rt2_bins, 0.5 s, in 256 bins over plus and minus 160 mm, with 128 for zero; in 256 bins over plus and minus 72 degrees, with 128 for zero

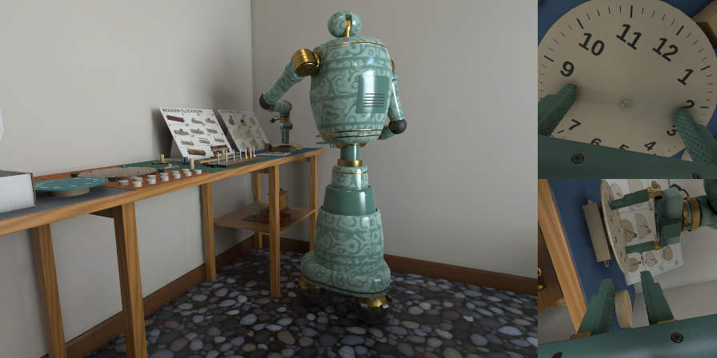R 394 -69 875, 68 74 -6, 4 4 100, 30. L 508 101 864, 0 0 -100, 96 -29 0, 110. Base. Camera -1364 1101 983, 89 -42 -17, -43 -90 -2

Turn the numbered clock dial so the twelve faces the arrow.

0 128 128 128 128 128 128 184 128 128 128 128 128 101 0 128 128 128
